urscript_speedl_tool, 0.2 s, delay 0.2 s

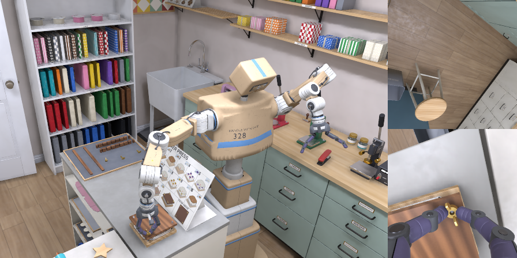R -142 1092 1061, 0 100 0, -95 1 -30, 9, tips 0 -13 145, 0 12 146. L 677 838 1379, 26 91 -33, 88 -36 -30, 126, tips 0 101 127, 0 -100 130. Base. Camera 2031, 3 48 88, 100 -5 0

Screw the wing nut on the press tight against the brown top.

speedl(in_tool([0.000, 0.000, -0.002, 0.00, 0.00, 0.00]), a=5) # right
rq_move(223) # right
set_thumb([0.000, -0.031, 0.004]) # right
set_index([0.000, 0.039, 0.007]) # right
speedl(in_tool([0.000, 0.000, 0.000, 0.00, 0.00, 0.00]), a=5) # left
rq_move(0) # left
set_thumb([0.000, 0.000, 0.000]) # left
set_index([0.000, 0.000, 0.000]) # left
set_base([0.000, 0.000, 0.00])
